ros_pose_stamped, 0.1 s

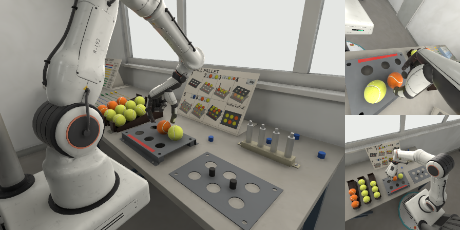R 490 141 94, 0 0 -100, -49 87 0, 46, tips 21 20 177, 21 113 178, 9 62 105, -14 58 94, -30 55 85. Base. Camera -85 -450 436, 69 63 -37, 66 -75 -4
pose: {position: {x: 0.4897, y: 0.1409, z: 0.0940}, orientation: {x: -0.254, y: 0.967, z: -0.001, w: 0.001}}
gripper: {position: 0.0461}
thumb: {thumb_x: 0.0211, thumb_y: 0.0199, thumb_z: 0.1770}
index: {index_x: 0.0212, index_y: 0.1131, index_z: 0.1781}
middle: {middle_x: 0.0090, middle_y: 0.0616, middle_z: 0.1054}
ring: {ring_x: -0.0140, ring_y: 0.0576, ring_z: 0.0938}
little: {little_x: -0.0300, little_y: 0.0553, little_z: 0.0849}
base: {forward: 0.0000, left: 0.0000, turn_left: 0.000}

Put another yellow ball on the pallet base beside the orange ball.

pose: {position: {x: 0.4987, y: 0.1750, z: 0.1193}, orientation: {x: -0.243, y: 0.970, z: -0.001, w: 0.000}}
gripper: {position: 0.0465}
thumb: {thumb_x: 0.0216, thumb_y: 0.0195, thumb_z: 0.1770}
index: {index_x: 0.0212, index_y: 0.1134, index_z: 0.1781}
middle: {middle_x: 0.0090, middle_y: 0.0616, middle_z: 0.1056}
ring: {ring_x: -0.0141, ring_y: 0.0577, ring_z: 0.0935}
little: {little_x: -0.0300, little_y: 0.0558, little_z: 0.0844}
